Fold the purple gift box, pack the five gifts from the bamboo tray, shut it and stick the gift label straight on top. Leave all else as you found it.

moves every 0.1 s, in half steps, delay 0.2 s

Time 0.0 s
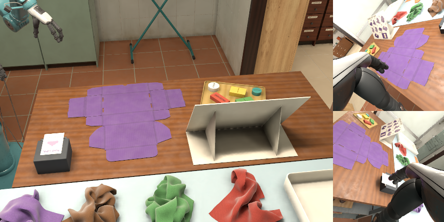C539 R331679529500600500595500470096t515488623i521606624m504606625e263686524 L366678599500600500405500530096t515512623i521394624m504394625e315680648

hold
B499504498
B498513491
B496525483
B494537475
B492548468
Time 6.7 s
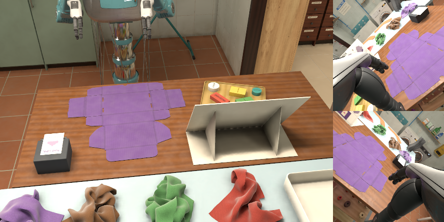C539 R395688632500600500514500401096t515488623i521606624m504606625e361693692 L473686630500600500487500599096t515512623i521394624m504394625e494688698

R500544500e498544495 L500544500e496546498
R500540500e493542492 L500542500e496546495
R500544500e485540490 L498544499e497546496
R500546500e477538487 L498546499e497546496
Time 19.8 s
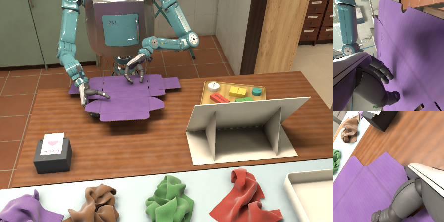C539 R427740557593523471463565434068t515505624i521588626m504588626e365727655 L459745614519553417597505525030t515475624i521431626m504431626e528737702

L501508498500498500500
L500522496500496500500
R501490507495494502500 L500530496500496500500
R506474519485484506500 L501530498
R502464538479478509500 L502524501
R495468559478476511500 L502520501
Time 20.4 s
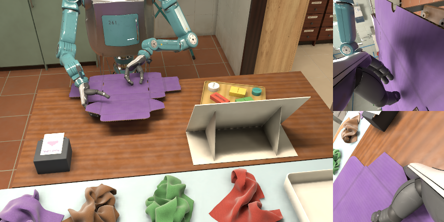C539 R427738558594523473465563431068t515505624i521589625m504588626e364727655 L459748613520552417596506527029t515475624i520432625m504431626e526739704

R490482572475476512500i500499501 Li502497501
R492492573474476511500i500498501 L503516499
R493498567474478511500i500496501 Li502496501
R491502561474478511500 Li503496501
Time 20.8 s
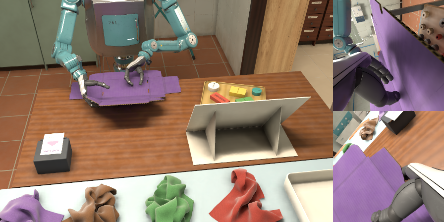C539 R426733569595526483472550418069t515505624i521591625m504588626e356731660 L458749614520551416596507527029t515475624i519433625m504431626e526739704

R492506557472480510500i499494501e449508538
R492508552471480507500 Li503495501
R491508550471482507500i499493500 Li504495501
R492508548471484507500i500493500
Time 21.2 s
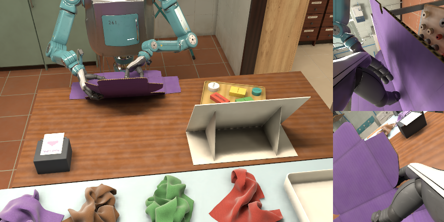C539 R424734584595532493483528406069t515505624i521591626m504588626e344734671 L458748614519551416596507527029t515475624i520433625m504431626e526739704

R492510548469484506500 Li504495501
R491512545469482506500 Li504494501
R490516543470480504500i500494500
R491518541473478503500 Li503494502
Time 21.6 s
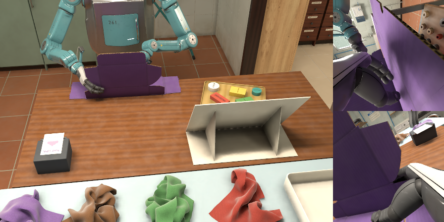C539 R422735594594535496494506400069t515505624i521589625m504590626e335734678 L459748613519551416596507527029t515475624i521432625m504431626e526739704

R489522540477476501500m500498499e454472509
R488524534480474498500m500497499e471484511
R489524528489480496500i500498500e490502518
R493522526498490495500m499495500e497508521 Li503493501
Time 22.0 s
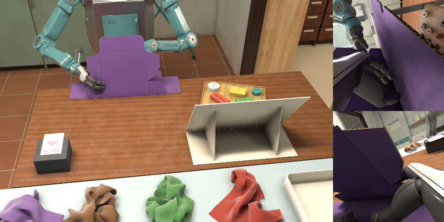C539 R420738602593537503508488401068t515505624i521586625m504591625e328730680 L459748614519551416596507527029t515475624i521432625m504431626e526739704

R497518519i500501500
Ri500503500m499493500
R500502491504500500500i500504500m499491500
R500490470509502500500m499490500 Li503493502
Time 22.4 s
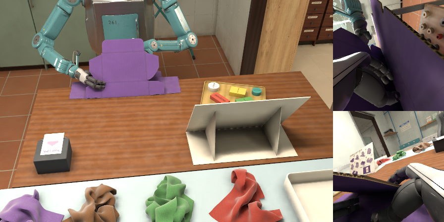C539 R418741608594534509516483403069t515505624i521585625m504594625e326731684 L459748614519551416596507527029t515475624i521432625m504431626e526739704

R503484454510504503500m499490500 Li503492502
R502484442511508506500
R503494440513510505500
R505504441515512506500m500499500
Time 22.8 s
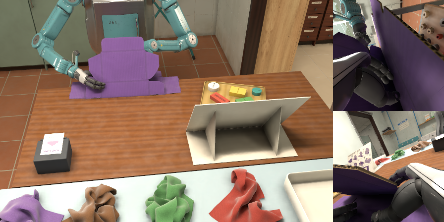C539 R419739602593535509514487402066t515505624i521588625m504585625e327728677 L459748614520551416596507527029t515475624i521432625m504431626e526739704

R504516443518514505500
R502526446519514503500m501502500
R478524456512514502500t500505500i500495500m501499500 L501508498513498498500t500506501i503486501m500495500
R440512467504510500500m500499500 L502488501526496503500t500511501i503478500m500489500
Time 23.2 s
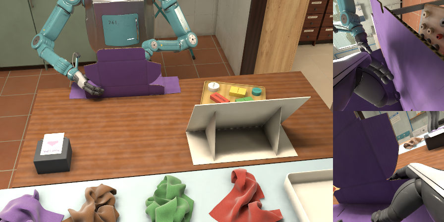C539 R419740590593537505506499400066t515505624i521588625m504584625e332727670 L459748614520551416596507527029t515475624i521431626m504431626e526739704

R409500475500508500500t500505500i500495500m500499500 L498478499536498509500t500511500i503476499m500489500
R400496482497506501500t500505500i500496500m500501500 L495476493538498510500i501487498
R408496477495506502500t500505500i500496500 L498486487536498509500i498504499
R422502464493508501500t500507500i500495500m500497500 L498492483536498509500i497509501
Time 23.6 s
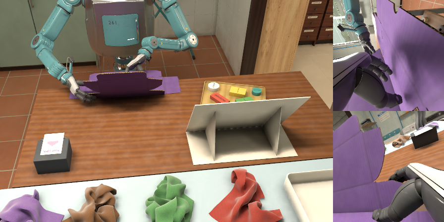C539 R406742583593537500499503400058t516510624i521583625m504583625e327725672 L458746614518566427595506530056t515485625i524410625m504420626e526735695

R445508442491510500500t499501500i500498500m500498500 L500496479537498511500i498509501
R474516422490510501500t500504500i500497500 L500496479537498511500
R495516431490508501500t500499500i500501500m500498500 L499498481535498510500
R502508462496506500500t500499500 L497498480535498510500
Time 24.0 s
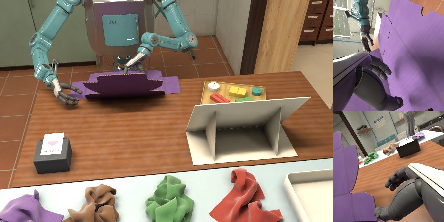C539 R392743574592537493494497400050t515515624i521579625m504582625e332726669 L458745611514584448595504532054t515487624i521418626m504419626e524730685

Rm500498500 L499496481535498510500
R500500500 L499496481535498510500
L497502480535498510500
L495510479535498510500
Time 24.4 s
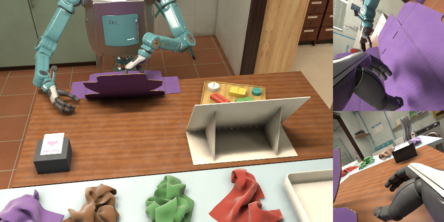C539 R392744566592537489490494401050t515515624i521579625m504580625e336726666 L457745608508595471594502534054t515487624i521419626m504419626e519725677

L494518483532500508500
L495524488526500507500
L497524494516500504500
L499524497
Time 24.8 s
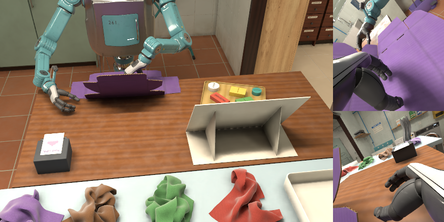C539 R392744566592537489490494401050t515514624i521579625m504580625e335726666 L456747605502600495594500535054t515487624i521419626m504419626e513721670

L500528500
Li499498500
Lm500498500
Lt501499500i499497500
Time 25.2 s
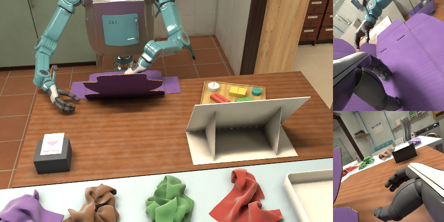C539 R392744567592537489490494401050t515514624i521579625m504580625e336726666 L455748605499600499594501535053t515489624i521421625m504420625e512720670

hold
Lt501498500i500496500m500498500
Lt501498501
R500502496 Li499495501m500497501
Lt501498501
R500502496
Lt501498500i499494500
hold
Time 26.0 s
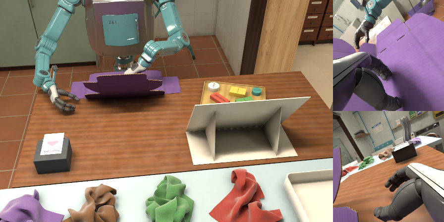C539 R392744567592537489490494401050t515514624i521579625m504580625e336726666 L455748605500600500594500535054t515488625i521420626m504418625e512720669

Lt502498500
R506504497t500497500i500503500m500503500 Li500495500m500499501
R538508498504496500500t500496500i500504500m500504500
R572508503509492500500 Lt502497500
R574500515516492500500e501488485
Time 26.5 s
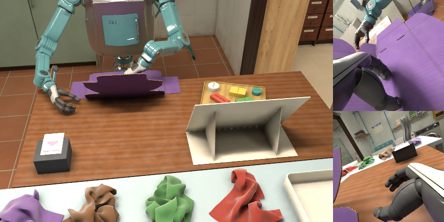C539 R394745567592537490491495401054t515512624i521582625m504582625e337726665 L455748605500600499594500535056t515489624i521418625m504418625e512720669

R553490529523494499500e475476491
R532482538530496500500t500499500e463470496 Li501498500
R527480542534494500500e468470496
R537482541525496500500 Lt501496501m499499501
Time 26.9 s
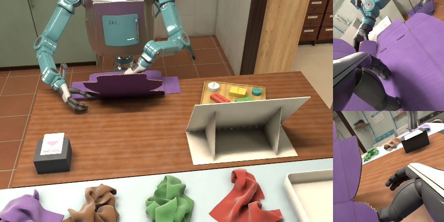C539 R406743572593538500496510401057t515511624i521583625m504584625e334722663 L455748605500600499594500535056t515489624i521417625m505419625e512721669

R550482534512498500500t501502500i500497500m500497500 Li500499501
R555488524t501503500i500498500m500499500 Lt501496500
R548496513t502509500i500494500m500497500 Lt501494500i500504500m500501500
R534502505t502519498i500488499m500494499 Lt501490499i500507499m500503499
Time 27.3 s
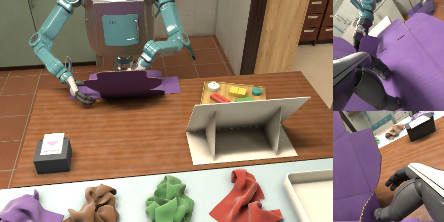C539 R415739580592538506498521402053t514513624i521581625m504582625e332720662 L455748605500600499594500535056t515489625i521416626m504419625e512721669

R522504501t502521496i500486498m500492498 L502528501501498498500t501486498i500510499m500504499
R517504498t502523494i499484497m500489498 L504528502t501486499i500508500
R514506499t501512497i499490498m500493499 Lt501488499m500501500
R512506500i500493499m500494500 Lt500494500i500506500m500499501
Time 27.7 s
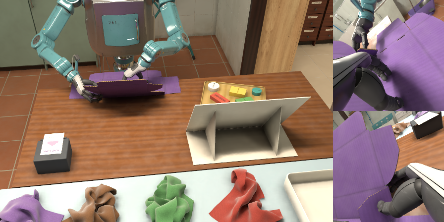C539 R421740581593537506498521402022t516534621i521569624m504574624e335721661 L455748605500600499593500536050t515485624i521418625m504422624e512721669

R512506500t500499502i500497500 Lt500497500i499505500
R512506500t499496502i500499501m500498501 Lt500498500m500498500
R513506498t499497501i500498500m500498500 Lt500499500i500504500
R513506498t499500500 Lt501500500i500503500m500498500
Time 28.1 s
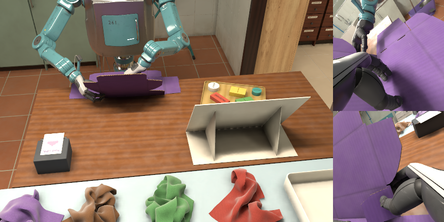C539 R423740582593537506498521402014t516538621i521564624m504568624e336722661 L455748605500600499593501536050t515485624i521418625m504422625e512721669

R512506500t500499500i501500500
R512506500t500502500i500499500 Lt500501500i500502500
R512506500t500503499i500498499 Lm500499500
R510504499t500504499i500497499m500499500
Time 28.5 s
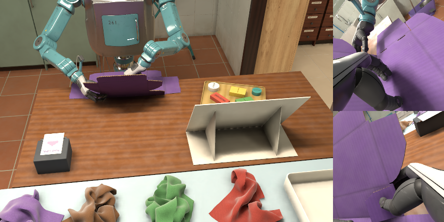C539 R425741582593537506498521402015t516535622i521564624m504567624e338723661 L455748605499600499593501536052t515486624i521418625m504420625e512721669

R510504499t500506499i500495499m500497500
Rt501504499m500497500
Ri500495499m500497500
Rt501505499i500494499m500497500 Li500501500
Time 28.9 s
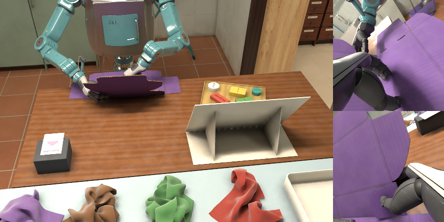C539 R427741582593537506498521402008t516540621i521562624m504564624e339723661 L455748605499600499593501536052t515486624i521418625m504420625e512721669

Rt501506498i500493498
R491502495m500498500 Lt500501501
R480502491t500504499i500495499
R468502487t500501500i500498500m500501500
R460502482t499500500i500501500
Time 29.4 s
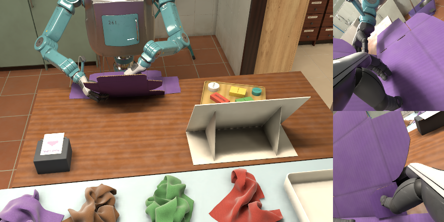C539 R426741582593537506498521402006t516540621i521561624m504561624e338723661 L455748605499600499593501536052t515486624i521418625m504419625e512721669

R448504478t499499500i500503500m500503500
R436502479t499498500i500503500m500503500
R420488500t500497500i500503500m500503500e450478520
R410474526t500493502i500503501m500503501
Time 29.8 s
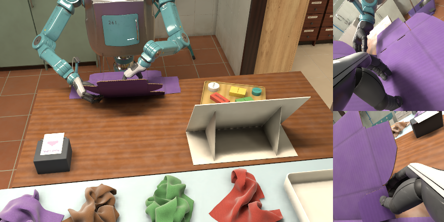C539 R417742579593537506498521402009t516539622i521562624m504563624e334721662 L455748605500600499593500536052t515485624i521418625m504419625e512721669

R410468548496500500500t499486502i500509501m500508501
R422472562489498499500t499481502i500514501m500513501
R448482574478494499500i500511500
R472490585469492499500t500490501
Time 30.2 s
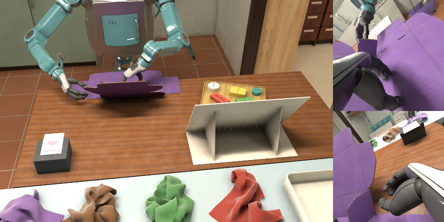C539 R399736585592538505497519402026t515529623i521569625m504569625e318715673 L455748605500600499593500536052t515485624i521418625m504419625e512721669

R483496589462492498500
R488498589462492498500
R490498588463492496500
R490498588463492496500
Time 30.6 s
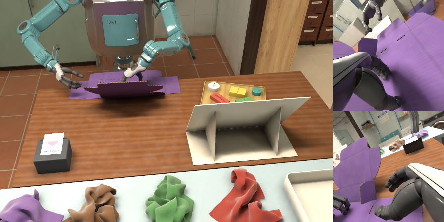C539 R392734603593538500502496400047t515516625i521578625m504578625e309714691 L455748605500600499593500536052t515485624i521418625m504419625e512721669

R489500587462492498500
R491502586462494498500
R512510586463496496500
R536518584463500496500
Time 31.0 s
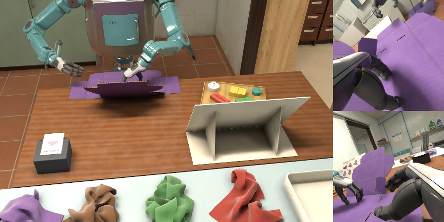C539 R390733622593536495507469405048t515515625i521578625m504578625e314726714 L455748605500600500593500536052t515485624i521418625m504419625e512721669

R563528571467504493500
R583534561472506494500
R592536557474506493500e621538571
R587536553476506494500e608520561
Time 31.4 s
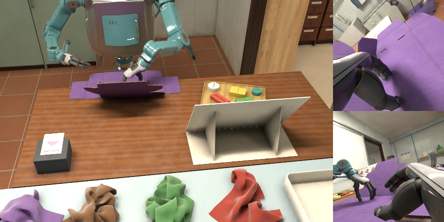C539 R397736636594532487505449414048t515515625i521578625m504578625e330736730 L455748605500600499593500536052t515485624i521418625m504419625e512721669

R555522533484504496500e565508536
R520508509e521502512
R501504498500500500500e498500499
Re496500500
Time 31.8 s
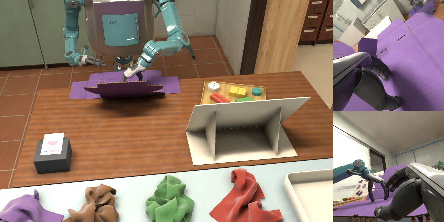C539 R413742647594524478499435424048t515515625i521578625m504578625e351742743 L455748605500600499593500536052t515485624i521417625m504419625e512721669

R501502498
R506516494
R512546491e514510487
R516556479
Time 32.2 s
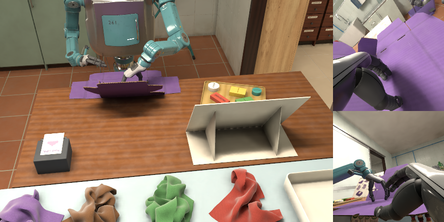C539 R413742647594524478499435424048t515515625i521578625m504578625e352742742 L455748605500600499593500536052t515485624i521418625m504419625e512721669

R515544465
R510520453
R507500449
R504476459504498502500
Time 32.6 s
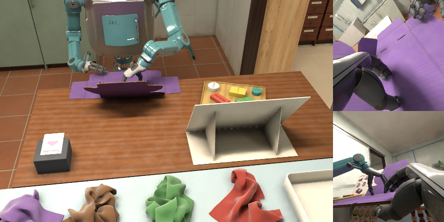C539 R416751642595524478498435424048t515515625i521578625m504578625e355746736 L455748605500600499593500536052t515485624i521418625m504419625e512721669

R503452474506496506500
R502446483510492510500
R507458483516488516500
R511470481521486520500e365446396
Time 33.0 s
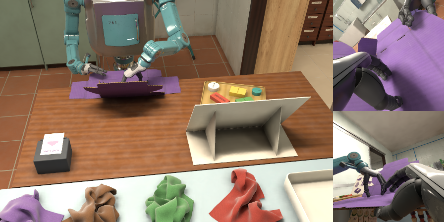C539 R417745635594527481502437422050t514513625i521578625m504578625e346746727 L455748605500600499593500536052t515485624i521418625m504419625e512721669

R509478480521488520500t502505499e369426382
R506482481518490517500t503506499e392414381
R505486487517496511500
R501492489516502509500t503506500e470466459
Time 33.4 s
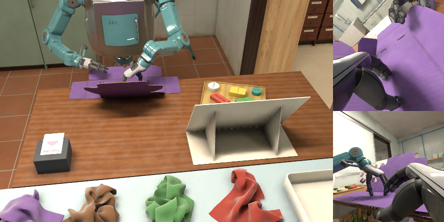C539 R419740632591542494517449416051t513512624i521578625m504578625e321732705 L455748605500600499593500536052t515485624i521418625m504419625e512720669

R501492487512508507500t504506500e497498489
R500494484511510508500e518522508
R500494484513512509500t504507500e536538522
R500494479518516512500e554548523
